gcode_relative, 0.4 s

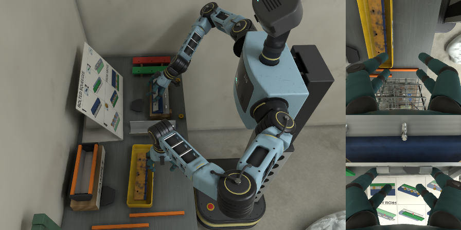R 472 -250 84, 62 0 -79, -1 100 -1, 92, tips 19 -52 131, 19 56 131, -19 33 132, -19 -32 131. L 423 217 175, 0 0 -100, -100 -1 0, 54, tips 19 35 131, 19 -35 131, -19 -35 130, -19 34 131. Base. Camera 412 704 1125, -3 -61 -80, -100 4 1

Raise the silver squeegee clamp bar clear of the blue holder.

T1 G91 G1 X-4.5 Y0.1 Z-3.2 A0.0 B0.0 C0.0 S77.6
T1 M100 (thumb) 0.0 0.7 0.0
T1 M100 (index) 0.0 -0.3 0.6
T1 M100 (ring) 0.0 0.3 0.0
